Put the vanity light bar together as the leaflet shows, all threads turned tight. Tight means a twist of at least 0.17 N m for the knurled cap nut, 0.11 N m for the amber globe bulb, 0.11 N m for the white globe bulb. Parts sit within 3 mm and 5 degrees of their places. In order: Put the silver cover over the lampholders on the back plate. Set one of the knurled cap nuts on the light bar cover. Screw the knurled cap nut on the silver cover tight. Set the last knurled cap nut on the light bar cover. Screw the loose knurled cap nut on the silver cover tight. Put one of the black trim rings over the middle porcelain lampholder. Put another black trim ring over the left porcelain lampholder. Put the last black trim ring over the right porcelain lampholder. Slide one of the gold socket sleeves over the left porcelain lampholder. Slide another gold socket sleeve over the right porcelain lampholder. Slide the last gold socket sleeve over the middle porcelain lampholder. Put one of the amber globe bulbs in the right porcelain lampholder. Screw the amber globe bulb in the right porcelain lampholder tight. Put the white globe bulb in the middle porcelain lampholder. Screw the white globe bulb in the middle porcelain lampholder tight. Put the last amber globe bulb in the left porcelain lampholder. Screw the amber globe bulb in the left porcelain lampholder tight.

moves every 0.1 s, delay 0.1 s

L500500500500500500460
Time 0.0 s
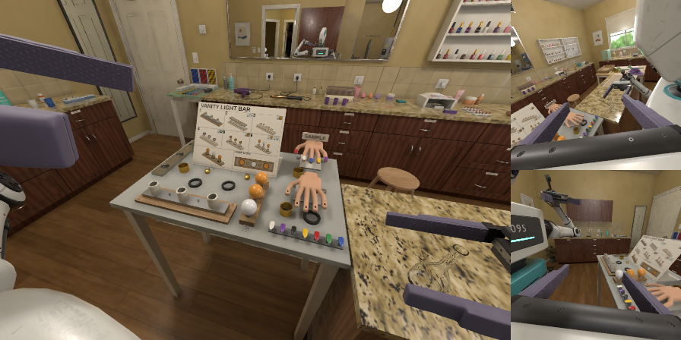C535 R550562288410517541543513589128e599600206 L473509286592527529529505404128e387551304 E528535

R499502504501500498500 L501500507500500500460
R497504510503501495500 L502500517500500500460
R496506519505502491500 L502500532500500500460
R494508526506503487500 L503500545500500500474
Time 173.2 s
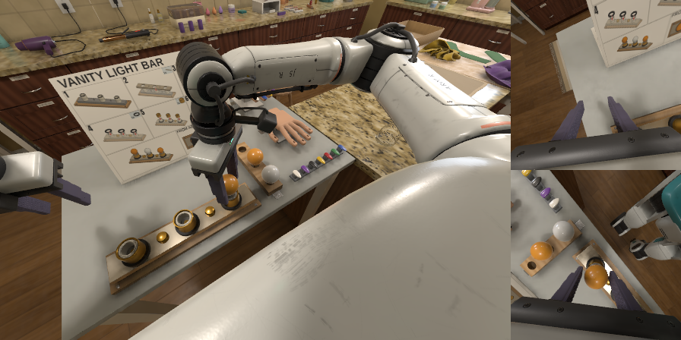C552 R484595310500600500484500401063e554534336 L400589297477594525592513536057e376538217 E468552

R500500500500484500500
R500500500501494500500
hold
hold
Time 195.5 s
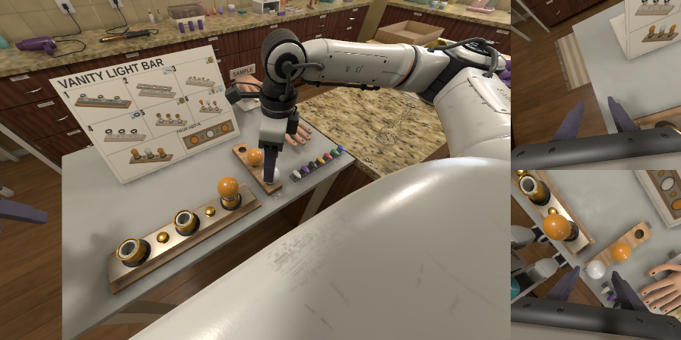C552 R511598328500600499522501598077e585538329 L383589286476594524592514537057e373539200 E468552

R500522500
R500517500
R500512501e499500500
R500509500
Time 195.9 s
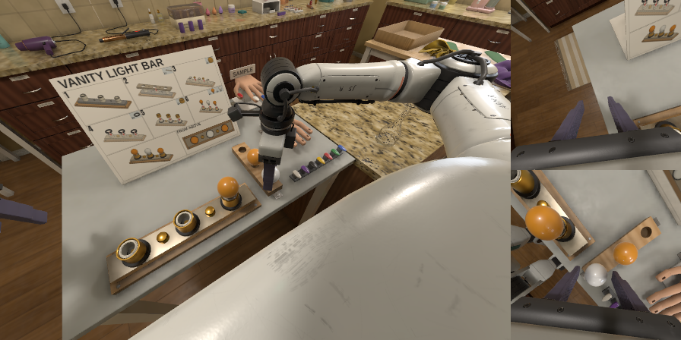C552 R511607327500600500523500597077e586541329 L383589286476594524592514537057e373539200 E468552

R500504500
hold
hold
R500500500500500500470
hold
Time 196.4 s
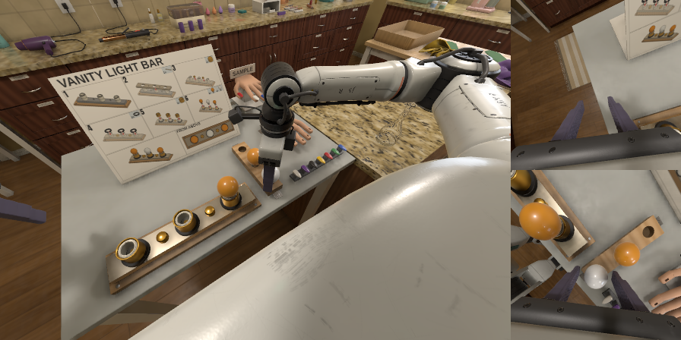C552 R511608327500600500523500597077e586540329 L383588286476594524592514537057e373538200 E468552

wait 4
R500500500500500500495
hold
hold
R500494500
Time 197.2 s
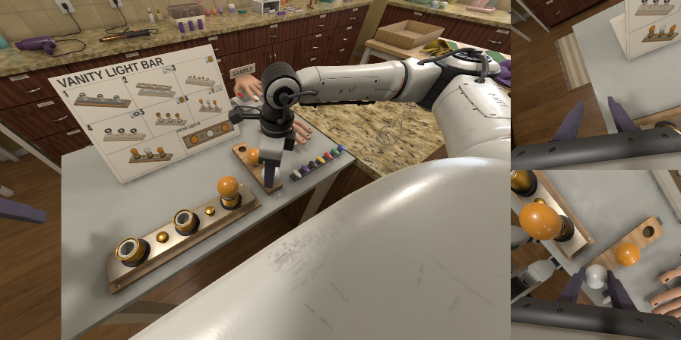C552 R511608327500600500523500597051e586540329 L383588286476594524592514537057e373538200 E468552

R500488500
R500482500500499500500
R499476500500498500500
R493466501500495500500
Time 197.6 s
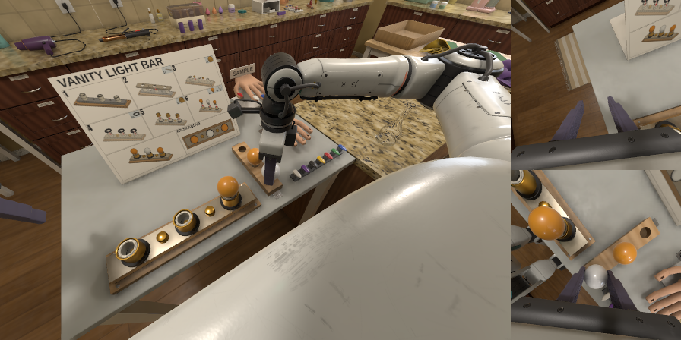C552 R511603327500600500522500598051e586539329 L383588286476594524592514537057e373538200 E468552

R484460502500492499500
R470465503500490499500
R457475503500489500500
R449487503500489500500
